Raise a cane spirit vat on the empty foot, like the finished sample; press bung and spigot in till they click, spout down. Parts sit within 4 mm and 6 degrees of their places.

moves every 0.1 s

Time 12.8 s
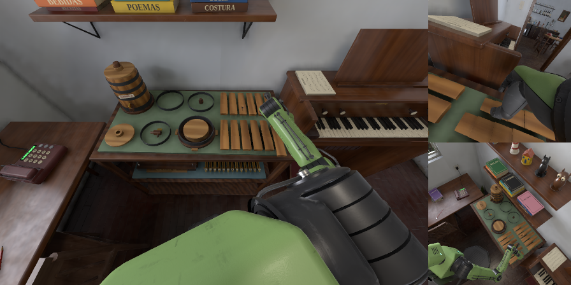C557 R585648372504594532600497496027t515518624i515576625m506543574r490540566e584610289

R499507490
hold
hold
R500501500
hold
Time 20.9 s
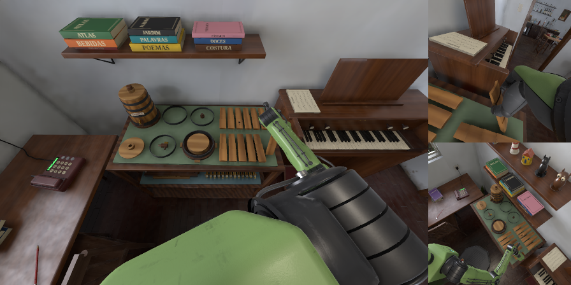C557 R585657368502595530600499496020t516522625i515570626m506544566r490542559e584613284

R495485492495499497500m500500497r500501497
R496482494496499497500
R496481498
R497485499499500499500
R499491500
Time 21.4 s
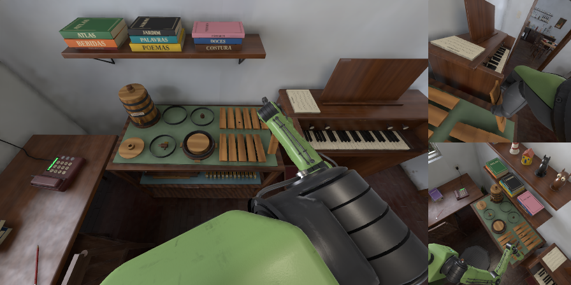C557 R583649366505597525600495497020t516522625i515570626m506544563r490543556e584611286

hold
R500499500500500500500
hold
hold
hold
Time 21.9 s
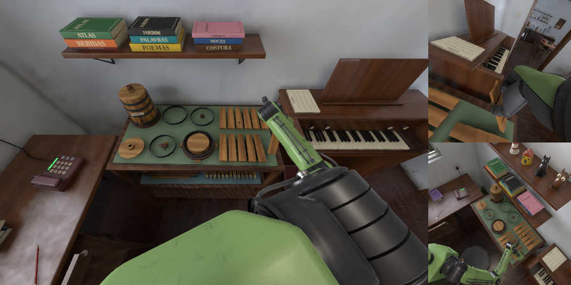C557 R583649366506597525600495497020t516522625i515570626m506544563r490543556e584611286

hold
Rt500519496m500501499
hold
hold
R500496505503498500500
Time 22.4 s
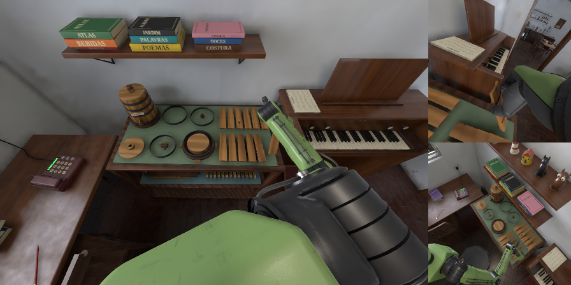C557 R583648366505596526600495497021t515522625i515570626m506545563r490543556e584611286

R500492510506496500500
R500488515509494500500
R499485519512492500500
R497480522514491500500
R494477524515490501500
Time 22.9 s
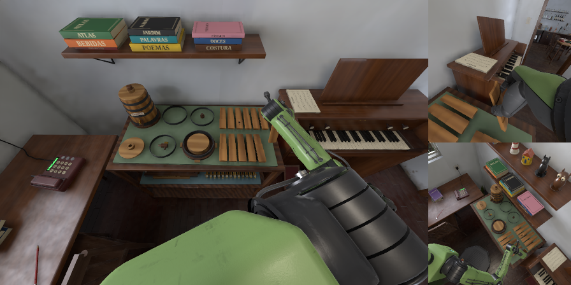C557 R582640377500589546599494510021t515522625i515570626m506545562r490543556e589608286

R492476524515489501500
R490476522515488501500
R487474519514487501500
R484473517514486502500
R482474515513486502500t503519495
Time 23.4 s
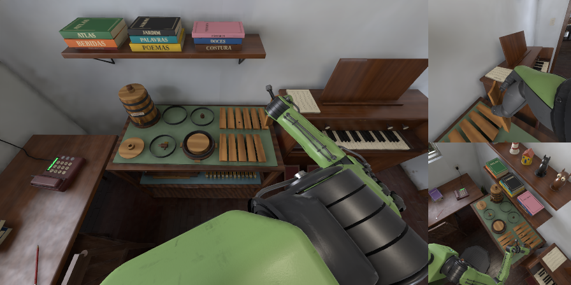C557 R575625389484573566594491532021t514522625i515570626m506545562r490543556e596601285

R480473514512486502500
R478473511512486503500
R476474508511485503500
R474475505511484503500
R472475503510483503500
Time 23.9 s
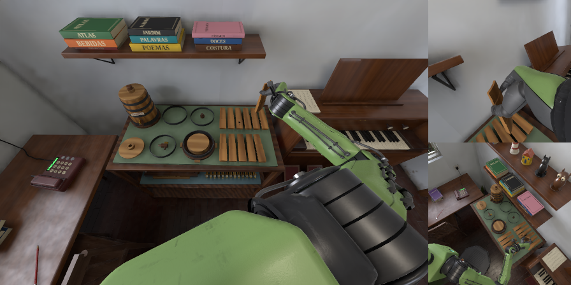C557 R561610394461557572582486556021t516522625i515570626m506545562r490543556e601594285

R471476500509483503500
R470476497508483503500
R470478494507483503500
R469479491507482503500
R468480489506482503500
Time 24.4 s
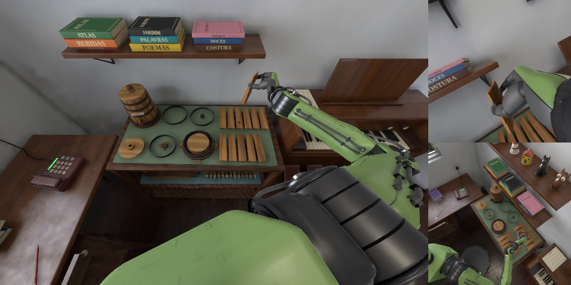C557 R543598391435544562561481577021t516522625i515570626m506545562r490543556e606585286

R468482486505482502500
R469483484505482502500
R469484482504481502500
R470486479503481502500
R471487476503481502500
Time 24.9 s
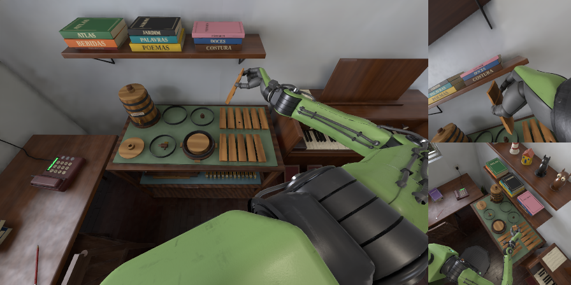C557 R525589380416537539531476592021t516522624i515570626m506545562r490543556e610577287

R472489474502481501500
R474490473502481501500
R475491471502481501500
R477492470501481500500
R480493469501481499500
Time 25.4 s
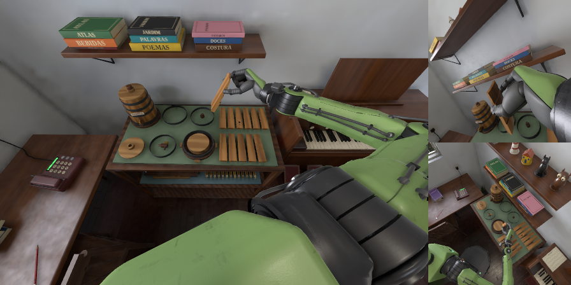C557 R511583363407536507497473596021t516522624i515570626m506545562r490543556e612568288

R482494468501481500500
R484495467501481500500
R487496467500481499500
R490496470500483499500
R493497473500484499500
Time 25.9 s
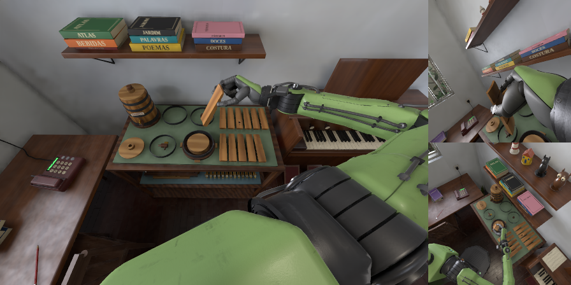C557 R504582344410537476465472590021t516522624i515570626m506545562r490543556e613560290

R496498477501486499500
R498499481501489499500t500519496
R499499485500491499500
R499499489500494499500
R499499494501496500500
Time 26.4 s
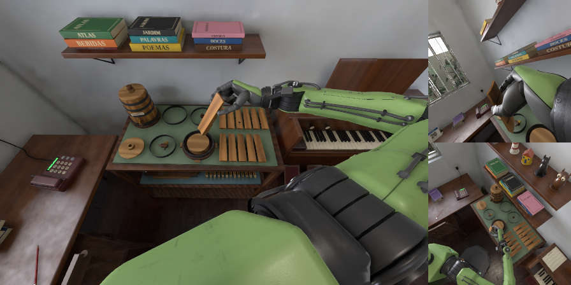C557 R503581335416539462450472582021t514522625i515570626m506545562r490543556e612555292

R500499497
R500500499500499500500
Rt503519495
hold
hold
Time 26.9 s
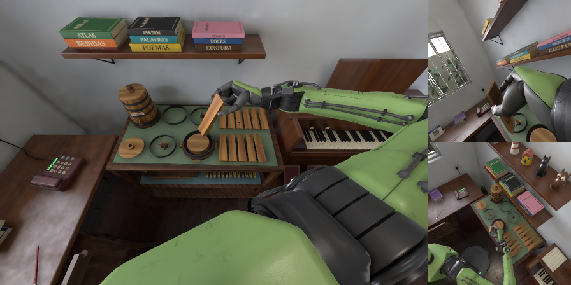C557 R503581335417539461448472581021t515522625i515570626m506545562r490543556e612554292

hold
hold
hold
hold
B500500498
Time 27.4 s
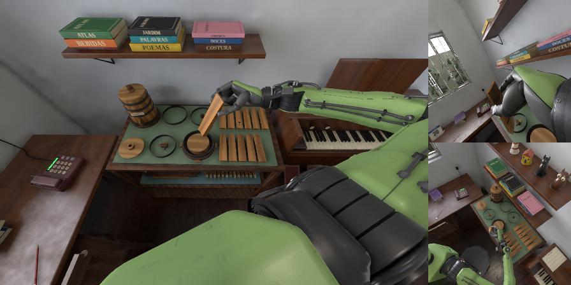C557 R503581335417539461448472581021t515522624i515570626m506545562r490543556e612554292

B500500491
B500500481
B500500471
B500500462
B500500453
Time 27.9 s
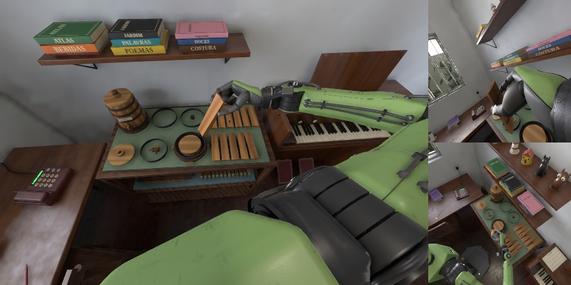C557 R503581335417539461448472581021t515522624i515570626m506545562r490543556e611554294

B500500445
R500500500 B500500439
B500500433
B500500428
B500500424
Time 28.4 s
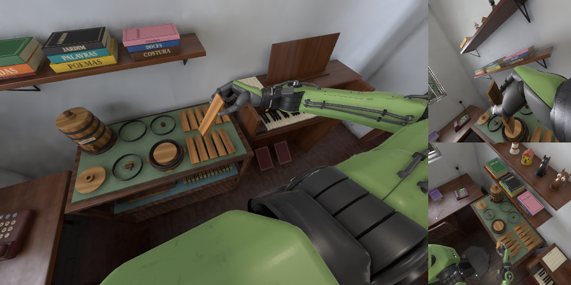C557 R503581335417539461448472581021t515522624i515570626m506545562r490543556e610554295

B500500422
B500500421
B500500420
B500500422
B500500425
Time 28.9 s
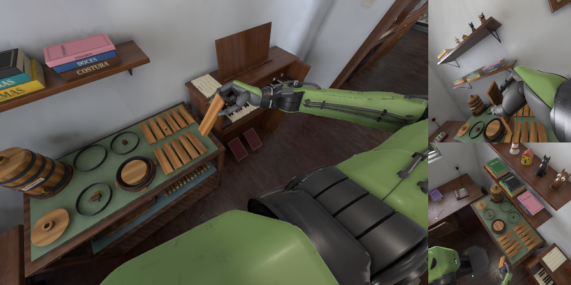C557 R503581335417539461449472581021t515522624i515570626m506545562r490543556e610555295

B500500429
B500500433
B500500439
B500500446
B500500454
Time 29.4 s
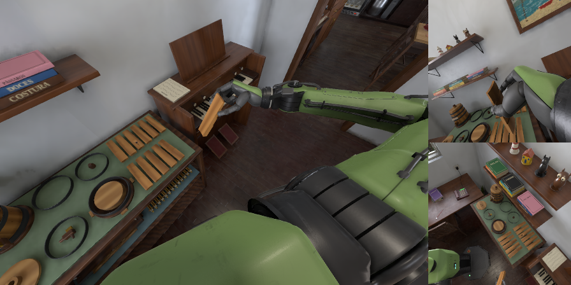C557 R503581335417539461449472581021t515522624i515570626m506545562r490543556e611555294

B500500462
B500500472
B500500481
R499499500 B500500491
B506500498
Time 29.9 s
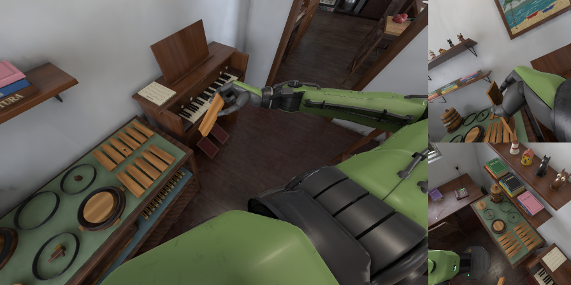C557 R503581335417539461448472581021t515522624i515570626m506545562r490543556e612555292

B518500501
R498501502 B534500501
B546500501
B552500501
B552500500
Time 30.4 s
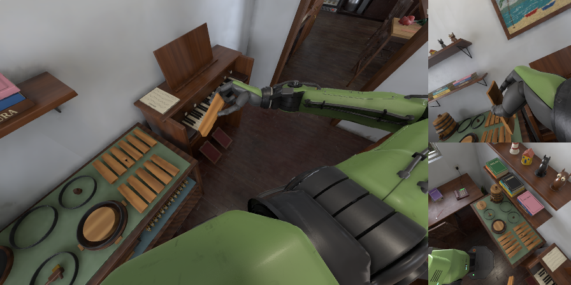C557 R503581334417539461448472581021t515522624i515570626m506545562r490543556e614554288

B547500500
B536500500
B521500500
B507500501
B500500505
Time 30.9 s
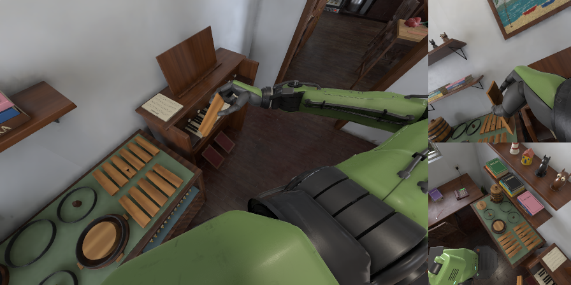C557 R504581334417539460448472581021t515522624i515570626m506545562r490543556e613554291

B498500510
B499500516
B500500522
B500500528
B500500534
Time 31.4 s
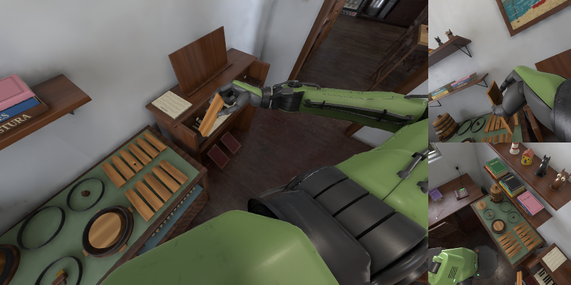C557 R503581335417539461448472581021t515522624i515570626m506545562r490543556e613554290

B500500539
R499499498 B500500543
B500500548
B500500553
B500500557
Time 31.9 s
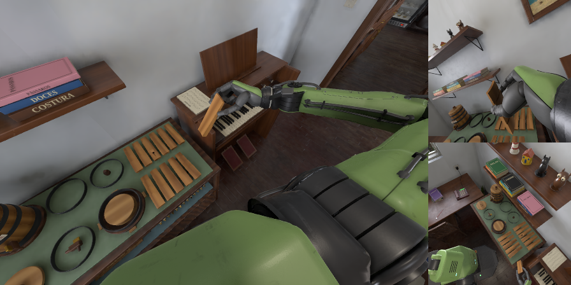C557 R503581334417539461448472581021t515522624i515570626m506545562r490543556e614554289

B500500561
B500500565
B500500568
B500500572
B500500575
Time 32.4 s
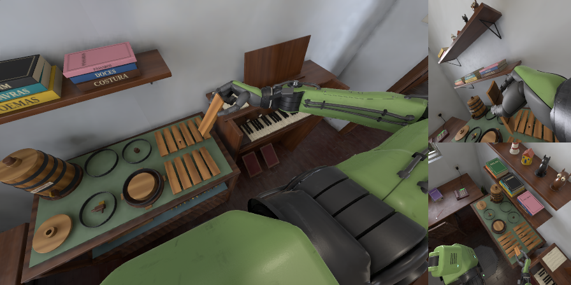C557 R503581334417539461448472581021t515522624i515570626m506545562r490543556e614554289

B500500577
B500500579
B500500581
B500500583
B500500584
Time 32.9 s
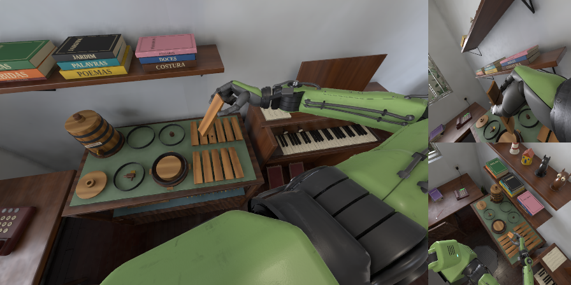C557 R503581334417539461448472581021t515522624i515570626m506545562r490543556e615554288

B500500585
B500500585
B500500585
B500500584
B500500583
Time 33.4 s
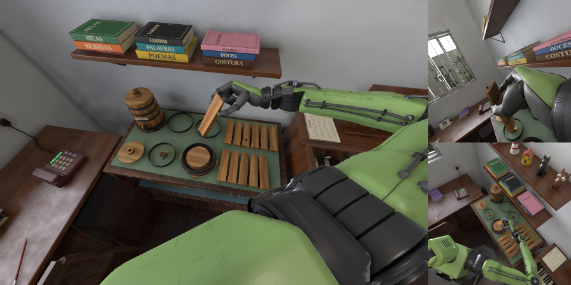C557 R503581334417539460448472581021t515522624i515570626m506545562r490543556e615554288

B500500582
B500500580
B500500578
B500500575
B500500573
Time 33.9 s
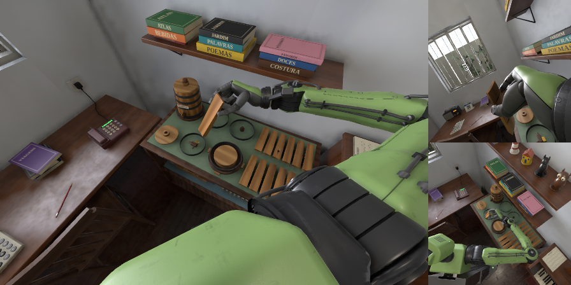C557 R503581334417539460448472581021t515522624i515570626m506545562r490543556e614554289

B500500570
B500500567
B500500562
B500500558
B500500554
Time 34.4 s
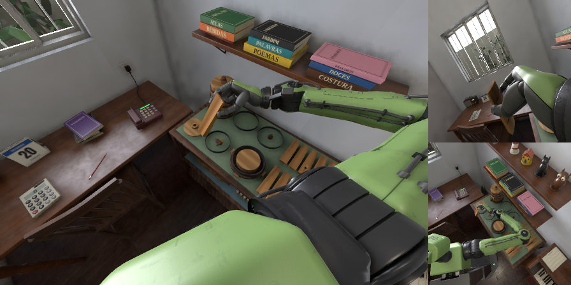C557 R503581334417539461448472581021t515522624i515570626m506545562r490543556e614554290

B500500549
B500500544
B500500539
B500500534
B500500529
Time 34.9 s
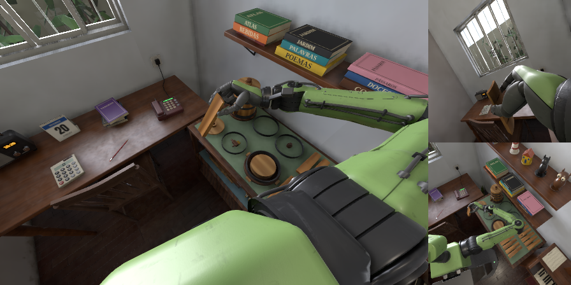C557 R503581334417539461448472581021t515522624i515570626m506545562r490543556e613554291

B500500524
B500500518
R501500500 B500500512
B500500506
R500500500
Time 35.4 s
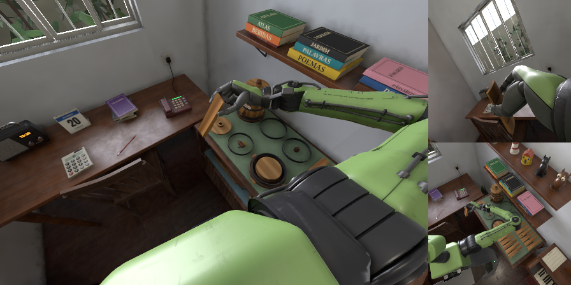C557 R503581335417539460448472581021t515522624i515570626m506545562r490543556e612554292

hold
hold
R500501500
R500504500e500504500
R500509500e500509500
R499513500e500514500
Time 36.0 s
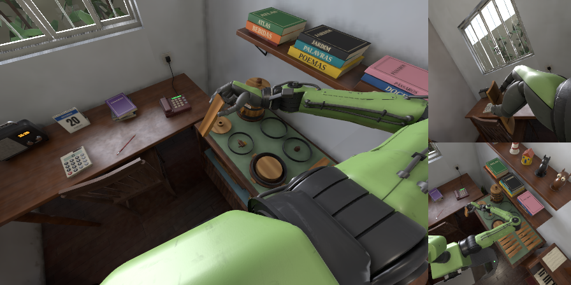C557 R504582335417539461448472581021t515522624i515570626m506545562r490543556e612554292

R499517500e500518500
R500521500e500521500
R500525500e500523499
R500527500t501518496e500525499
R499525500e500524499
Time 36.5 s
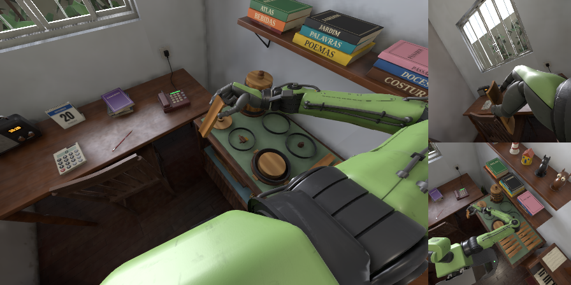C557 R504583334417539461449472581021t515522625i515570626m506545562r490543556e612554292

R499521500e500521500
R498522500e500521500
R499522501e500522500
R499522501e500522500
R499522501e500521500
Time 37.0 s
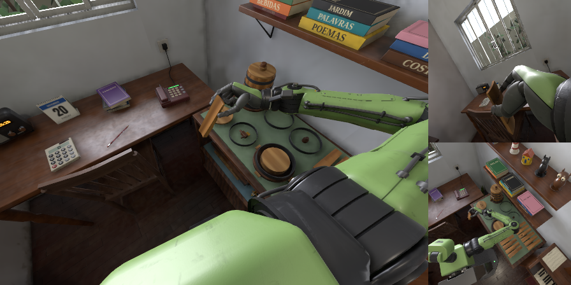C557 R504583335417539461449472581021t515522625i515570626m506545562r490543556e612554292

R499522500e500521500
R499522500e500521500
R499521500e500521500
R499523500e500522500
R499522501e500522500
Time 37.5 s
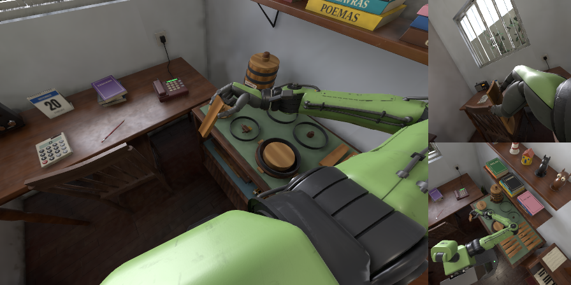C557 R504583334417539461449472581021t515522625i515570626m506545562r490543556e612554292

R499522501e500522500
R499522500e500522500
R499522500e500522500
R499523500e500522500
R499523501e500522500
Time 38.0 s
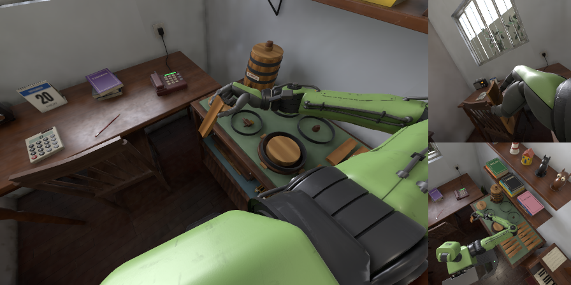C557 R504583334417539461449472581021t515522625i515570626m506545562r490543556e612554292

R499522501e500521500
R499519501e500520501
R499514500e500517501
R499510500e500512501
hold
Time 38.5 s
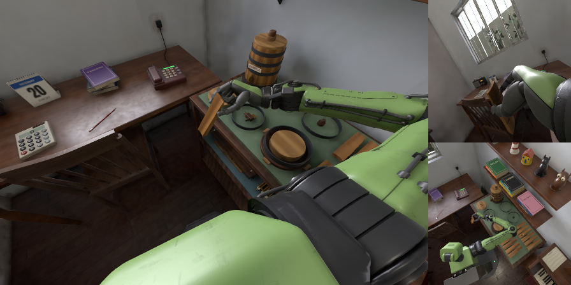C557 R503581335417539461448472581021t515522625i515570626m506545562r490543556e612554292

R500502499
hold
R500501500
hold
hold
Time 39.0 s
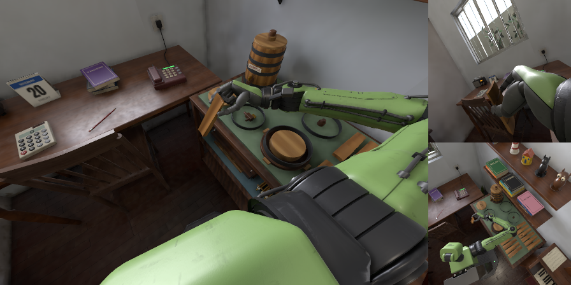C557 R503581335417539461448472581021t515522625i515570626m506545562r490543556e612555292

hold
hold
hold
R500500496500497499500
R502500491501493498500
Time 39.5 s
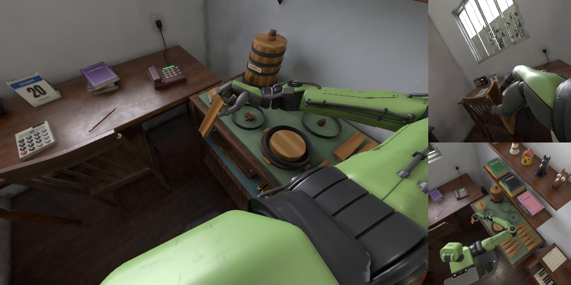C557 R504581333419540458446472579021t515522625i515570626m506545562r490543556e612554292

R504501488501490498500
R508502487501487497500
R515503491502485495500
R523504499503485493500
R532504511504487492500
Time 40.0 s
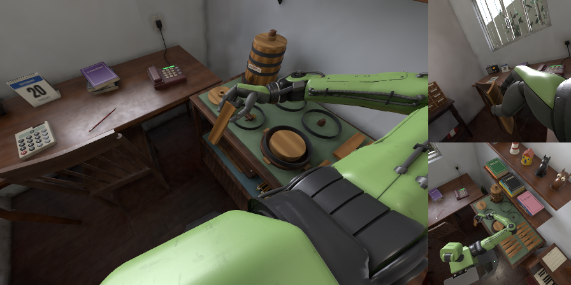C557 R513584329435549442425476562021t515522625i515570626m506545562r490543556e610543296

R540504522504490492500
R542504528504494492500
R542502529504497492500
R542500529505498493500
R543498529505499493500
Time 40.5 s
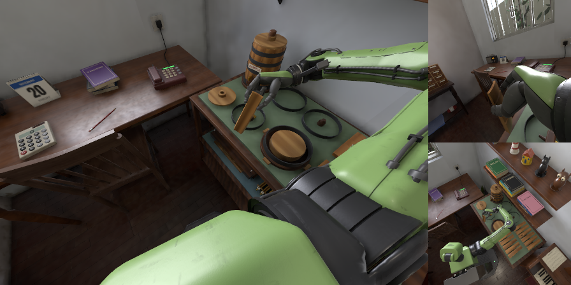C557 R536585345448562441418482554021t515522625i515570626m506545562r490543556e606533300

R544497527505500493500
R545495525506499493500
R546492522506499493500
R547489517504498493500
R548488510502497494500
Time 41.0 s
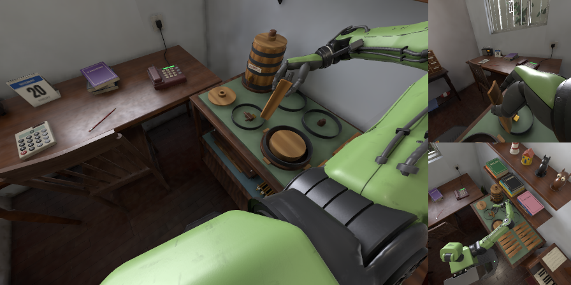C557 R562581356457573446415488551021t515522625i515570626m506545562r490543556e602528304

R547488502499496495500
R543492493495495496500
R538496486492495497500
R530501483490496498500
R522504484491498499500
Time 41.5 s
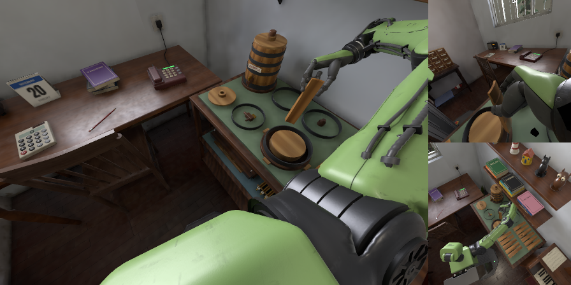C557 R583579350465568435411498546021t515522625i515570626m506545562r490543556e599531308

R512505491
R504503498500499499500
R500502500500499499500
R498501499
R499501499
